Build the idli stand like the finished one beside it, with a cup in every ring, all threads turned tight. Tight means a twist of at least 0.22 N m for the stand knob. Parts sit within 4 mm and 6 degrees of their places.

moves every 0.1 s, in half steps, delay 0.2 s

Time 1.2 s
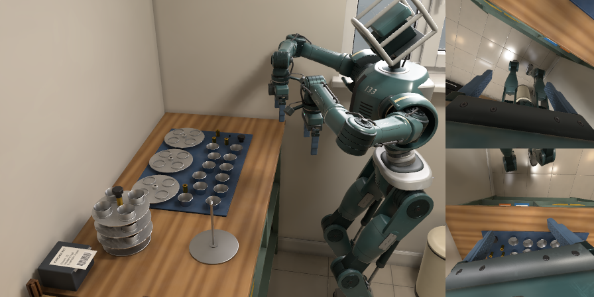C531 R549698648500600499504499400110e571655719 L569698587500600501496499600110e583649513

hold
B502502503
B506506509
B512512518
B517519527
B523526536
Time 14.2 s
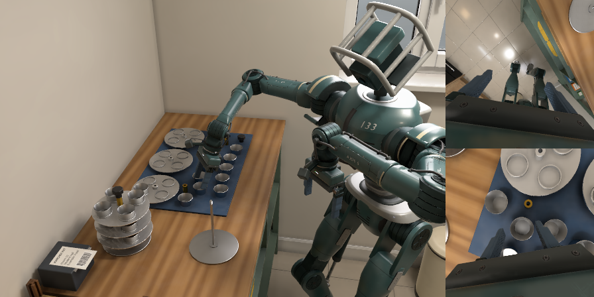C531 R470740596465593487463500593064e525672667 L562698505500600501454499589110e606649444

R500502500500486500500
R500504500498484500500
R500504500498484500500
R500504500500486500500
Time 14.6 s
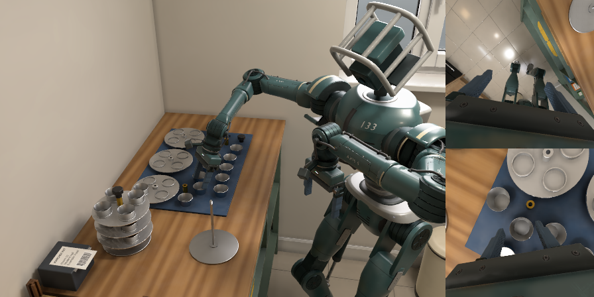C531 R470741596467593482452500588064e527673668 L562698505500600501454499589110e606649444

R500502500500486500500
R500504500500486500500
R500506502500486500500
R501512502500488500500
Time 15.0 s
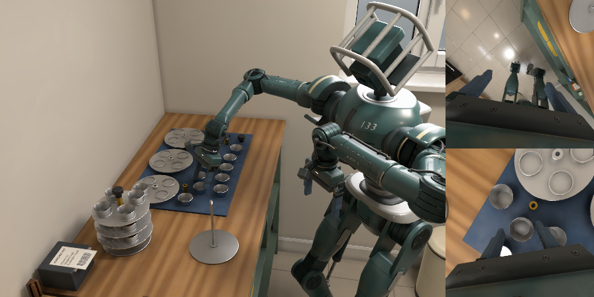C531 R470741596469593479444500583064e527673668 L562698505500600501454499589110e606650444

R502518500500490498500
R502524500
R500524500500496500500
R500516500
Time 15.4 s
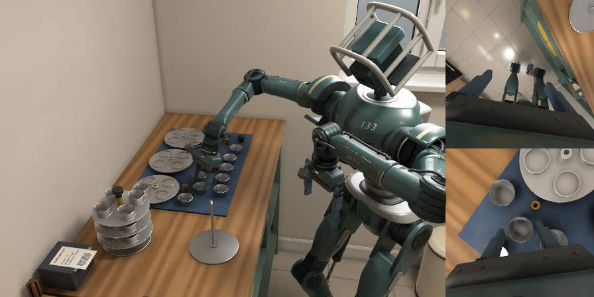C531 R470745596471593477437500578064e527673668 L562698505500600501454499589110e606649444

R500508500500500500500
hold
R500500500500500500479
hold
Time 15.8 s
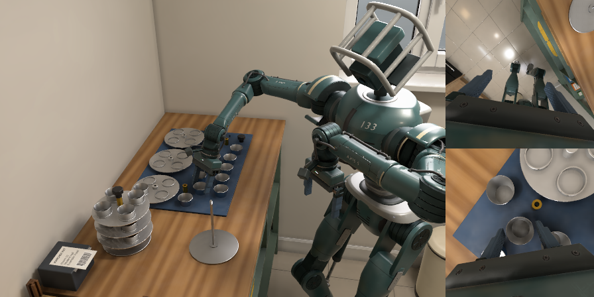C531 R470747596471593477437500578064e527674668 L562698505500600501454499589110e606649444

hold
hold
R500496500
R500482500
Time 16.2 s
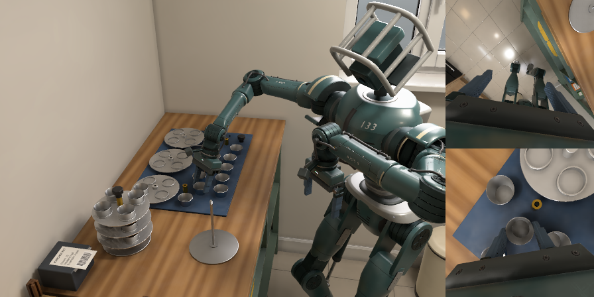C531 R470747596471593476437500578053e527674668 L562698505500600501454499589110e606650444

R498464500500502500500
R483452504500506500500
R462450511500510500500
R433458520500516500500
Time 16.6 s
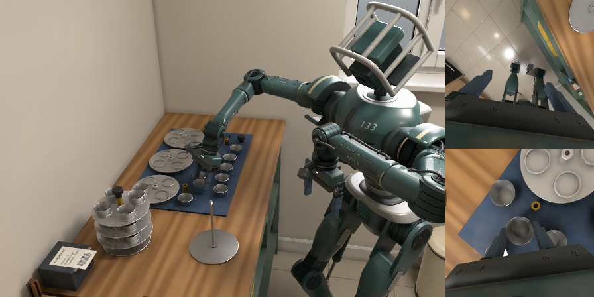C531 R470742596471593477438500578053e527673669 L562698505500600501454499589110e606649444

R411468527502522500500e470488470
R395478532502528500500
R390486534501528502500
R390494534500528502500
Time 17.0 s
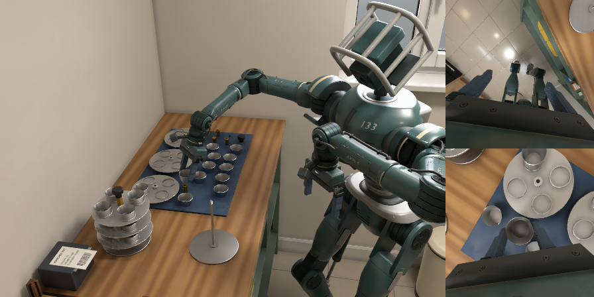C531 R455734600469593481448500585053e524671666 L562698505500600501454500589110e606649444

R392496535500528502500
R402502531501526502500
R413504528501524502500
R435508521501518502500
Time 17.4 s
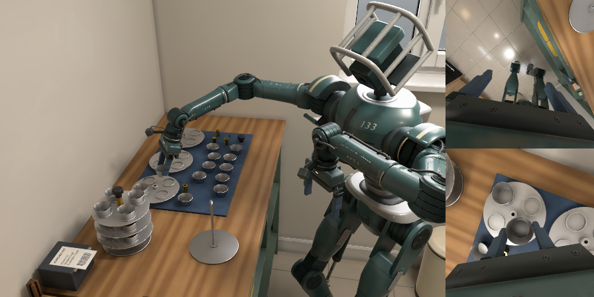C531 R432732607466593487466501594053e516672654 L562698505500600501454500589110e606649444

R457510514502512500500
R480510507
R493504502
hold
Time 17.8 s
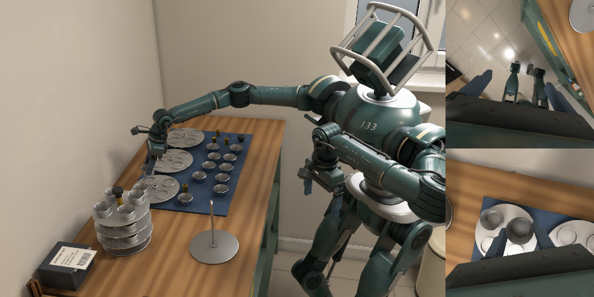C531 R420734611464593492477500597053e510674641 L562698505500600501454500589110e606649444

hold
R500510500
R500522502
R500528502
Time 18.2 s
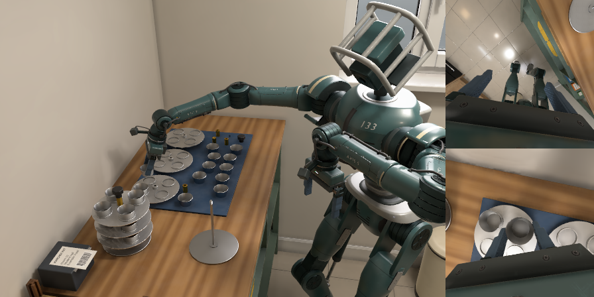C531 R420735611464593492477500597053e510674640 L562698505500600501454499589110e606649444

R502526500
R500524500
R500522500
R500516500
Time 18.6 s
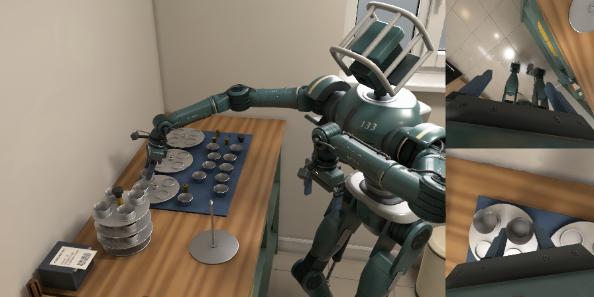C531 R420740611464593492477500597053e510676639 L562698505500600501454499589110e606649444

R500508498500500500511
hold
hold
hold
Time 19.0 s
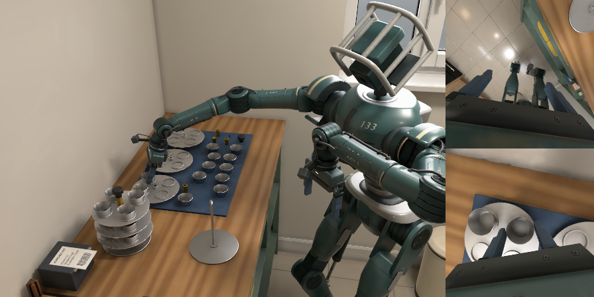C531 R420743611464593492478500597062e510678639 L562698505500600501454499589110e606649444

R500498502
R500484500
R502470499
R514462487500498500500
R532466473500496500500
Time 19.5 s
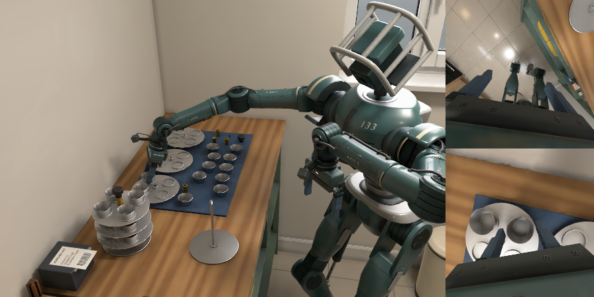C531 R420741611464593492478500597064e510678639 L562698505500600501454500589110e606649444

R553476453500492500500
R568486441500490498500
R577494433500488498500e513482530
R580500429499488498500
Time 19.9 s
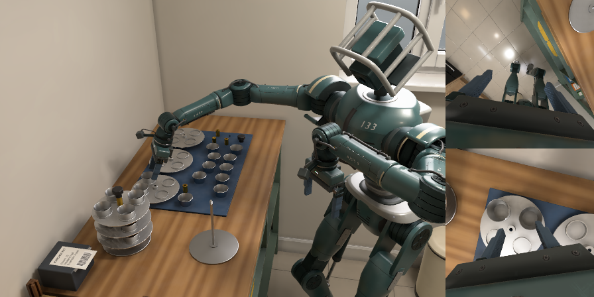C531 R428735604464593491474499596064e512674645 L562698505500600501454499589110e606649444

R582506428499488496500
R579512431501490496500
R572516435501490496500
R561520445500490498500
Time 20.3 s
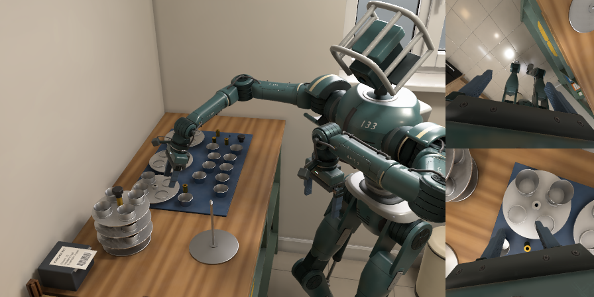C531 R445735590467594488466500594064e514671650 L562698505500600501454500589110e606649444

R543522461
R527522476499496498500
R513514489
R505506497
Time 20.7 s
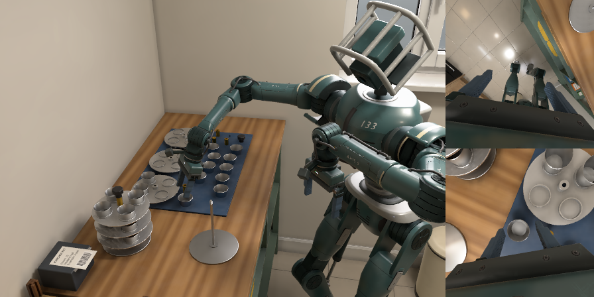C531 R457739579468594487461500592064e513673649 L562698505500600501454499589110e606649444

hold
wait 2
R500514502
R500526502
R501534502
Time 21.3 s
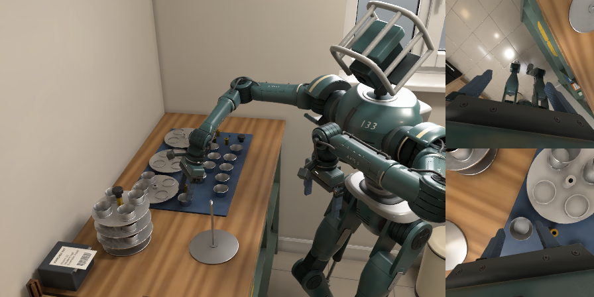C531 R457740579469594486460500592064e513673649 L562698505500600501454499589110e606649444

R500528500
R500518500
hold
hold
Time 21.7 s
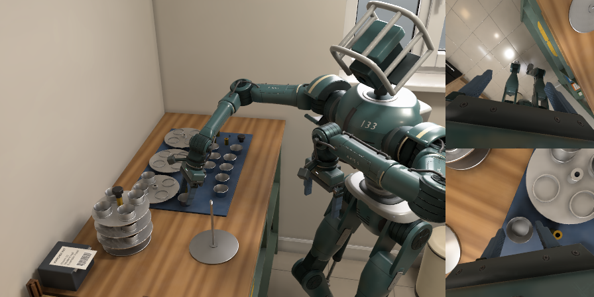C531 R457746579469594486460500592064e513675648 L562698505500600501454499589110e606649444

R500500500502500500479
hold
hold
hold
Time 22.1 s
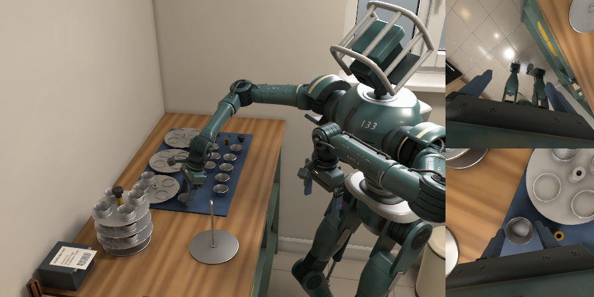C531 R457747579469594487460500592060e513675648 L562698505500600501454499589110e606649444

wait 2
R500496500
R500484500e501484504
R498466501
R489450503
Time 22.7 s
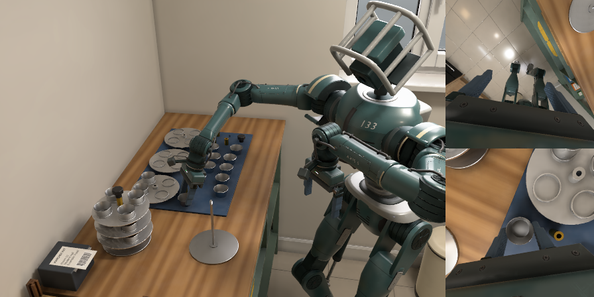C531 R457747579469594487460499592052e513675648 L562698505500600501454499589110e606649444

R475444510500502500500
R448450520500506500500
R424464531500508500500
R420480532500506500500
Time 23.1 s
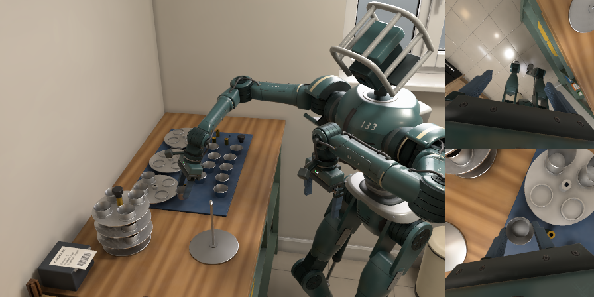C531 R455737580469594487461499592052e513671648 L562698505500600501454499589110e606649444

R427494529500506502500
R448506520
R463512516500504502500
R484508506500502500500
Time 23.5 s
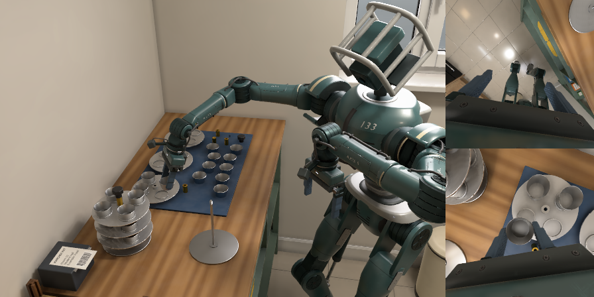C531 R439732586468594488465500594052e511671644 L562698505500600501454500589110e606649444

R495504503
hold
R500500500
R500502500
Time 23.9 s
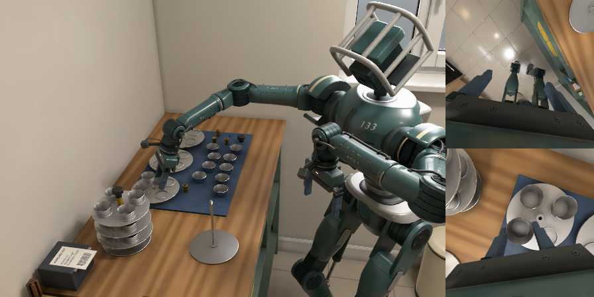C531 R435734588468594489467500594052e510672641 L562698505500600501454499589110e606649444

R500512500
R500522500
R500528500
R500526500
R502526499
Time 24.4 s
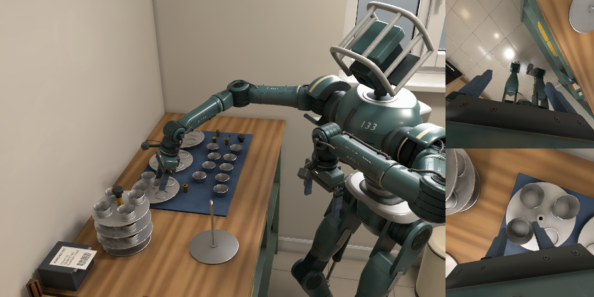C531 R434736588468594489467500594052e510673641 L562698505500600501454499589110e606649444

R502522500
R500516500
R500508500500500500512
hold
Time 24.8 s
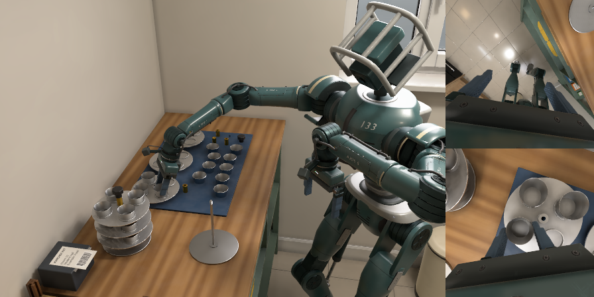C531 R435742588468594489467500594052e510675640 L562698505500600501454499589110e606649444

hold
hold
R500498500
R500484500
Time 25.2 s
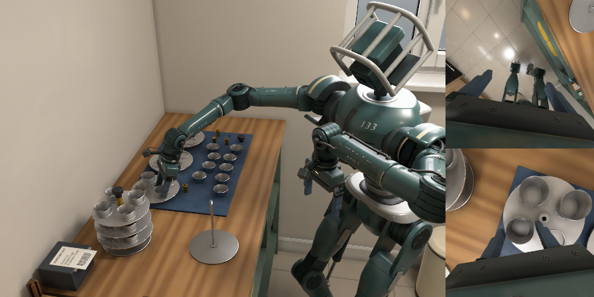C531 R435743588468594489467500594064e510676640 L562698505500600501454499589110e606649444

R504468501
R522462501
R547466501
R575476504500498500500
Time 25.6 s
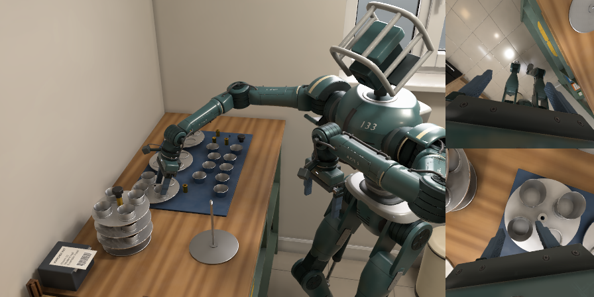C531 R435738588468594489467500594064e510674641 L562698505500600501454499589110e606649444

R598484506
R612492507500498500500e538486569
R614500508500498500500e538490561
R616506506500496498500e540496555
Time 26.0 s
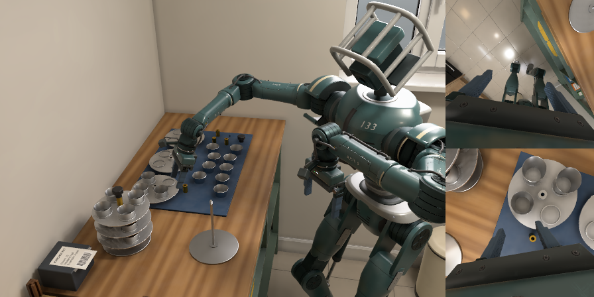C531 R455734589467594489465499594064e517670656 L562698505500600501454499589110e606649444

R612512507e537502548
R601516507499498498500
R589520506
R567522502
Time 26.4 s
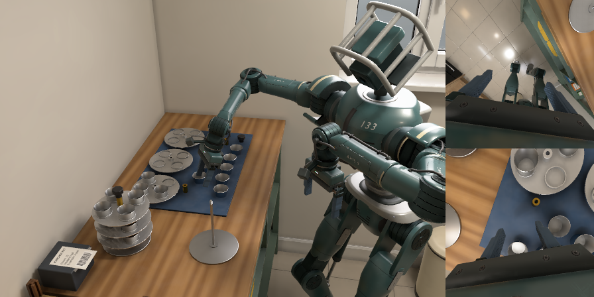C531 R478735591468594488464500593064e525670666 L562698505500600501454499589110e606649444

R543522502500498498500
R520516501
hold
R500500500500500500500
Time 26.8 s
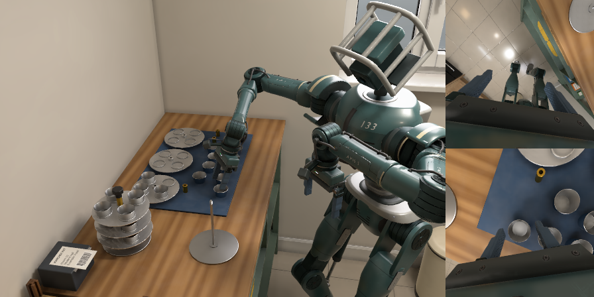C531 R488739592468594488463500593064e527671669 L562698505500600501454499589110e606649444

hold
R500500500
R500504498500494500500
R503510497500490500500
R505518495500488500500
R505524497500490500500
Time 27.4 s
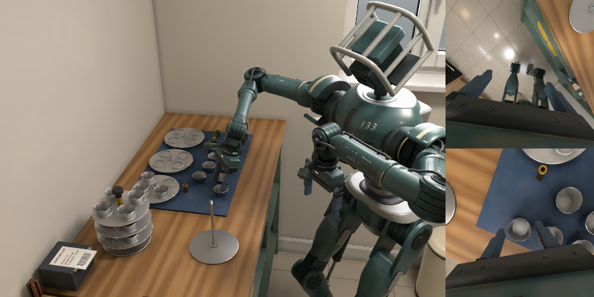C531 R488740592469594487460500592064e528672669 L562698505500600501454499589110e606649444

R502528499500494500500
R502528500
R502518499
R500508500
